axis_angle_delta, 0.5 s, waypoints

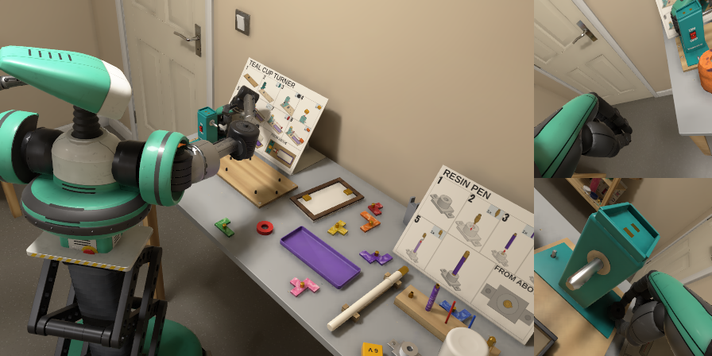R 678 -211 30, 2 2 -100, 48 88 2, 6, tips 10 34 123, 16 64 125, 6 45 70, -10 42 61, -21 41 55. L 462 152 184, 1 0 -100, -98 21 -1, 0, tips 14 -44 124, 21 -54 126, 4 -53 125, -13 -51 122, -27 -53 109. Base. Camera -924 -569 1068, 79 8 -61, 15 -99 6

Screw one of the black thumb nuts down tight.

right position: -0.3 0.0 0.1; rotation: -0.44 0.71 -0.56 0.2; gripper: 1.8; thumb: 0.7 -0.9 0.1; index: 0.0 0.6 0.0; middle: 0.0 0.0 -0.1; ring: 0.0 0.0 0.0; little: 0.1 0.0 -0.1
left position: -0.1 0.0 0.1; rotation: -0.08 -1.00 -0.04 0.1; thumb: 0.1 -0.3 0.0; index: 0.0 0.3 -0.1; middle: 0.0 0.1 -0.1; ring: 0.0 0.0 0.0; little: 0.0 0.0 0.0
base: 0.0 0.0 0.0
